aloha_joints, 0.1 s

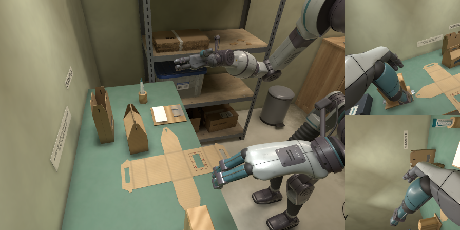R joints 14 30 -1 128 -122 20 -74, 635 -196 343, 42 78 47, 89 -24 -40, 119, tips 21 -14 152, 30 130 154, 6 130 155. L joints 37 60 -8 120 56 -63 40, 679 341 281, 21 -33 -92, -98 -4 -21, 90, tips 21 -3 153, 30 -113 155, 6 -113 154. Torso joints 503. Base. Camera 895 598 697, -16 -77 -62, -98 21 0
[0.648, 1.039, -0.132, 2.098, 0.981, -1.101, 0.692, 0.76, 0.021, -0.003, 0.153, 0.030, -0.113, 0.155, 0.006, -0.113, 0.154, 0.250, 0.531, -0.012, 2.230, -2.134, 0.349, -1.288, 1.00, 0.021, -0.014, 0.152, 0.030, 0.130, 0.154, 0.006, 0.130, 0.155, 0.503, 0.000, 0.000, 0.000]

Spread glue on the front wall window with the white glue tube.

[0.648, 1.039, -0.131, 2.098, 0.981, -1.101, 0.692, 0.75, 0.021, -0.003, 0.153, 0.030, -0.114, 0.155, 0.006, -0.113, 0.154, 0.280, 0.600, -0.053, 2.212, -1.993, 0.276, -1.082, 1.00, 0.021, -0.014, 0.152, 0.030, 0.130, 0.154, 0.006, 0.130, 0.155, 0.503, 0.000, 0.000, 0.000]
